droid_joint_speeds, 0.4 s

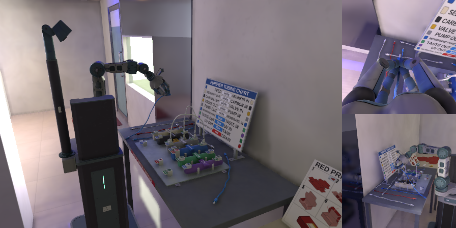R joints 30 76 -5 104 -17 40 122, 157 -548 303, 5 -67 -74, -84 37 -39, 4, tips 0 -9 159, 11 0 159, 0 14 158, -13 0 159. Torso joints 571. Base. Camera -1463 129 728, 87 -38 -32, -41 -91 -2

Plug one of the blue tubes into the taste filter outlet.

[-0.16, 0.02, -0.42, -0.29, 0.47, 0.71, -0.73, 1.00, 0.000, 0.000, 0.000, 0.000, 0.000, 0.000, 0.000, 0.000, 0.000, 0.000, 0.000, 0.000, 0.000, 0.000, 0.000, 0.000]
